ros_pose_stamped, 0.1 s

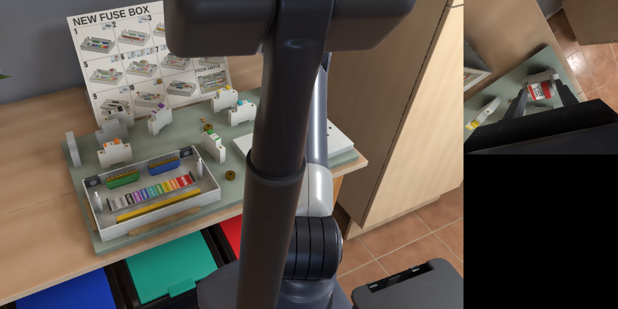R 656 -249 87, 1 0 -100, -18 -98 0, 59. Camera -290 292 806, 66 -28 -70, -36 -93 3
pose: {position: {x: 0.6561, y: -0.2489, z: 0.0871}, orientation: {x: 0.996, y: -0.092, z: 0.003, w: 0.001}}
gripper: {position: 0.0594}

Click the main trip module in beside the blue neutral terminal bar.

pose: {position: {x: 0.6560, y: -0.2491, z: 0.0803}, orientation: {x: 0.996, y: -0.092, z: 0.005, w: 0.000}}
